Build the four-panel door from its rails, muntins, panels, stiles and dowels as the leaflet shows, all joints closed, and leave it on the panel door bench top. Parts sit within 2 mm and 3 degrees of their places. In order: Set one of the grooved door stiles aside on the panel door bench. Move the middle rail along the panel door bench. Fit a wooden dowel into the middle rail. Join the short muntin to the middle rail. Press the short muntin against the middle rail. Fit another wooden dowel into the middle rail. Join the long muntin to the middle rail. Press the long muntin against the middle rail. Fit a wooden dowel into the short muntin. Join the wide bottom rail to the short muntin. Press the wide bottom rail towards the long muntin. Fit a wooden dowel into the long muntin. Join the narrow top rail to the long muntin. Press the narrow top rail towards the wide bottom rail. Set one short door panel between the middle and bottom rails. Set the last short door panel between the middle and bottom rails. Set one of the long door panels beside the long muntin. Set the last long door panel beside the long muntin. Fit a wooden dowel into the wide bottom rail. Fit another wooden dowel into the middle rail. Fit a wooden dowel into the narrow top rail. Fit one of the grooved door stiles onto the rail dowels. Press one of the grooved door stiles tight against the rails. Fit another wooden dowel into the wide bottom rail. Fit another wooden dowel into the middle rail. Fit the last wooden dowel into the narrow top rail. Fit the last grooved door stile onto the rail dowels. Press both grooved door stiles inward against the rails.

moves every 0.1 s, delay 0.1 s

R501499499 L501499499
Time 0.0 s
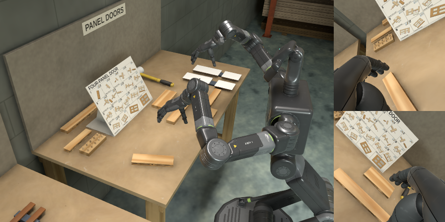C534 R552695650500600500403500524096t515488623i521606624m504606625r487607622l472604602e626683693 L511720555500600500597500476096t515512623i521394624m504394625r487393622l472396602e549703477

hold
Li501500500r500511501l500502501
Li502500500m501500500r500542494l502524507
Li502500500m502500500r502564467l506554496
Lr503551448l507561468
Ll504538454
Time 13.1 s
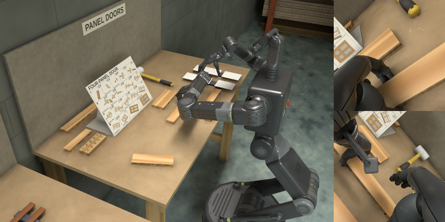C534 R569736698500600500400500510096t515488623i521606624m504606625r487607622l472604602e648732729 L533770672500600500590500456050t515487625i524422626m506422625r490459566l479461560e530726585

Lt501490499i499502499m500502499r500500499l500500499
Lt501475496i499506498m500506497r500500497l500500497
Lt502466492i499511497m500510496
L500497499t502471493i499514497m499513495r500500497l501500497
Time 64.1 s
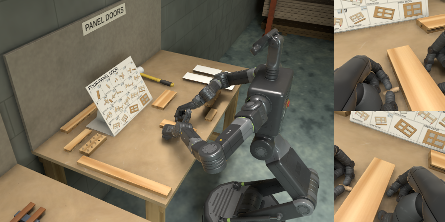C534 R524770615482591463410500544017t515524625i515569625m507544574r490540566l478539559e589744692 L513774595524583550590500456000t518464606i519447608m507456564r490458558l478459552e549716488

L503498503
L502499503
L502499503
L502499503
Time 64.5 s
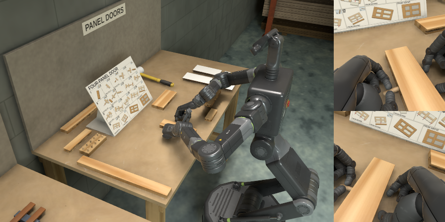C534 R524770615482591463410500544017t515524625i515569625m507544574r490540566l478539559e589744692 L514774596525583550590500456000t518464606i519447608m507456564r490458558l478459552e549717488

L503499503
L503499503
L503499504
hold
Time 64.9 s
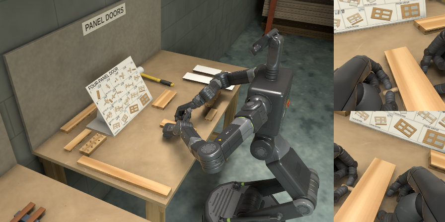C534 R524770615482591463410500544017t515524625i515569625m507544574r490540566l478539559e589744692 L514773597525583550590500456000t518464606i519447608m507456564r490458558l478459552e548717489

L502500502
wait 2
Ri500500501 Lt501497499i500503498
Lt500499500i500501500
Lt500501500i500499500
Lt500502500
Lt500503500i500498500
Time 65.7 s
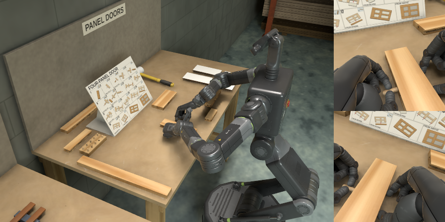C534 R524770615482591463410500544017t515524625i515569626m507544574r490540566l478539559e589744692 L514773597525583550590500456000t518464606i519446608m507456564r490458558l478459552e548717489

Lt500503500i500497500
Lt500506500i499492500m500500502r500500501l500500501
Lt499509501i498488499m500501505r500501504l500500503
Ri500501499 Lt500507501m500500506l500501503
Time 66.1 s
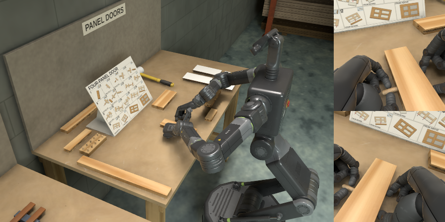C534 R524770615482591463410500544017t515524625i515569626m507544574r490540566l478539559e589744692 L514774597525583550590500456004t518468606i519442608m507456565r490458558l478459553e548717489

Lt500502500m499500506r500500504l500500503
Lm499500505r500499503l500500502
Lr500500502
Ri500500501 Lm500500502r500500502l500500502
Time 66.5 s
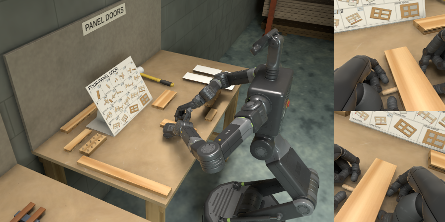C534 R524770615482591463410500544018t515524625i515570625m507544574r490540566l478539559e589744692 L514774597525583550590500456014t518474607i517432607m506456572r490459563l478459556e548717489

hold
Ri500499500 Lr500500502
Lr500501502l501501502
R502499501 L500497499
R502499502 L500494498l501501501
R503499504 L499489496
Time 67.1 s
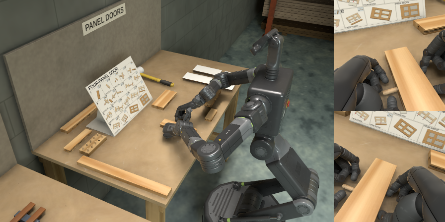C534 R524770615482591463410500544017t515524625i515569625m507544574r490540566l478539559e589744692 L514773597525583550590500456014t518473606i517432607m506457574r490460566l479460560e548717489

R503499505 L498484494
R503499504 L497480493
L497477494
L498477495
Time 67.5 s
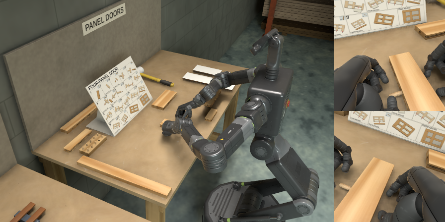C534 R525770617482591463410500544017t515524625i515569625m507544574r490540566l478539559e590744693 L513767594525583550590500456014t518473606i517432607m506457574r490460566l479461560e550715487

L498479497
L499485498
hold
hold
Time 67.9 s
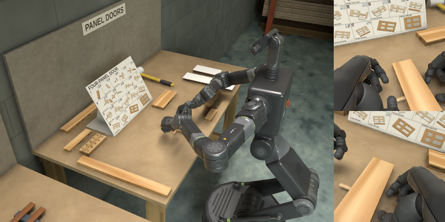C534 R525770617482591463410500544017t515524625i515569625m507544574r490540566l478539559e590744693 L512760593525583550590500456014t518473606i517432607m506457574r490460566l479461560e552712485

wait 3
Lt500501501i500499502m500500501
Lt500506509i499492511m500499509
Lt500519517i501478517m499486535
Lt501529516i505468514m499463547
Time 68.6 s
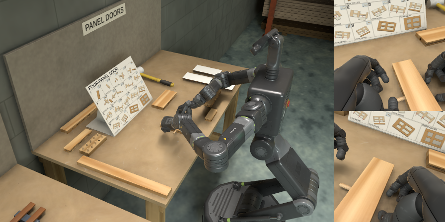C534 R525770617482591463410500544017t515524625i515569625m507544574r490540566l478539559e590744693 L512760593525583550590500456021t518477612i516427615m506457580r490460566l479461560e552712485

Lt499530508i504475506m500442539
Li505486499m501457518
Lt497509499i503495499m501474502
Lt498504499m501488499
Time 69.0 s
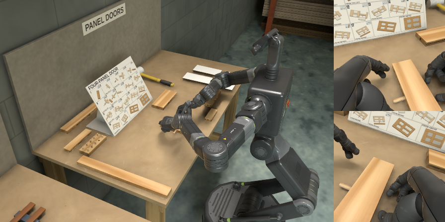C534 R525770617482591463410500544017t515524625i515569625m507544574r490540566l478539559e590744693 L512760593525583550590500456094t517509624i522397625m506403627r490460566l479461560e552712485

hold
R501495501
R501488501
R502480502e494488501
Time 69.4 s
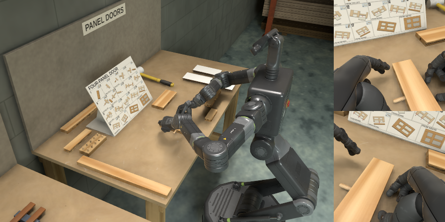C534 R525769617482591463410500544017t515524625i515569625m507544574r490540566l478539559e590744693 L512760593525583550590500456096t515512623i523394624m506394626r490460566l479461560e552712485

R503473503e493484503
R506471511501499500500 L505497506499500501500t500490501i501509501m500506499
R512473521502498499500 L511494516496500502500t500485501i501514501m500511499
R518479532504497499500 L516491530492500504500t500485501i500514501m500511500
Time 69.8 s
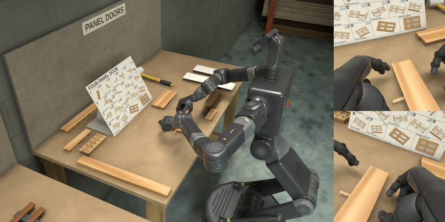C534 R527758621483592464410500543017t515524625i515569625m507544574r490540566l478539559e589737697 L514759595524584548590500456087t515503624i524403625m506399625r490460566l479461560e550713487

R523483542504496499500 L519489542489500506500t500488500i500512500m500513500e462506539
R526486547505496498500 L522490550488500506500t500494500i500510500m500513500e455506552
R526486548505496498500 L524493552489500506500t500493500i500504500m500511500e456505563
R526486547505495498500 L528496550490500506500i500503500m500505500e461505569
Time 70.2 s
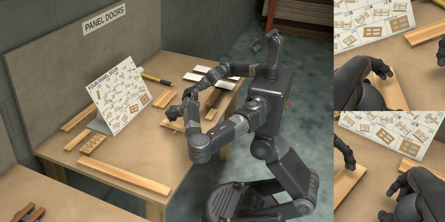C534 R535752637486594469408499539017t515524625i515569625m507544574r490540566l478539559e597734708 L520756611518592536590500456063t515492624i524416626m506413625r490460566l479461560e537715500

R525486548505495498500 L534498546490500505500t500497500m500500501e467502574
R524486548505495498500 L540499541490500505500t500494500i500504500m500502500r500500497l500500498e474499575
R523485549505495499500 L545498537490500505500t499500500i500501500m500501500r500500499l500501500
R523486548505495498500 L549499531490500505500t500495500i500502500m500504499r500500499l500500499
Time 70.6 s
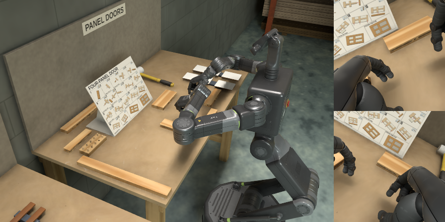C534 R545747657490596475405498532017t515524625i515569625m507544574r490540566l478539559e613727722 L533756629511597523590500456054t515487624i524418626m506417625r490460565l479461559e523716529

R525487545505496498500 L552501525490500505500t500502500i500499500m500501500r500500501l500500501
R525488538505496499500e546483514 L554502517491500505500e505493575
R523491528504497499500 L555504509490500505500m500499500e511479573
R516493517502498499500 L549504502491500505500e514469563
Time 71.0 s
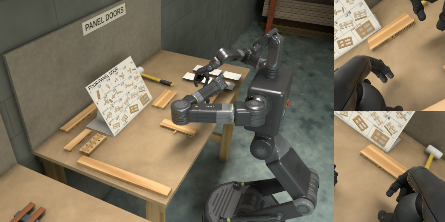C534 R555742676493598482404498526017t515524625i515569625m507544574r490540566l478539559e637719731 L557757639504600508590500456055t515488624i524418626m506418625r490460566l478461559e522712568

R508496507 L539505497492500504500e516470550
L525503495495500502500e511480530
R499499498 L511501496e507491514
hold
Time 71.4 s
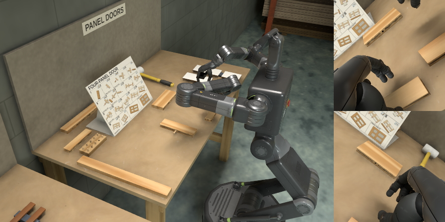C534 R557741678493598482403498525017t515524625i515569625m507544574r490540566l478539559e640719732 L568759638499600500590501456056t515488624i524418626m506418625r490460566l478461559e526704582

hold
hold
hold
hold
